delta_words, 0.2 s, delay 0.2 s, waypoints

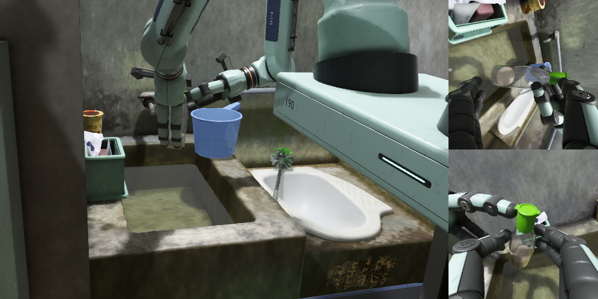R -94 296 1245, -88 29 -36, -23 40 89, 42, tips 0 -33 175, 15 28 178, -15 34 178. L -103 295 1181, 2 64 77, 6 -77 64, 150, tips 0 82 180, 15 -91 178, -15 -91 178. Camera 526, 2 32 95, 100 -5 0

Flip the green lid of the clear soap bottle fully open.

R down 3 near 3 tipaway 1 ccw 1 close 15t500516495i500482494m500485496 L up 14 away 24 tipnear 13 tipleft 1 open 2t500514494
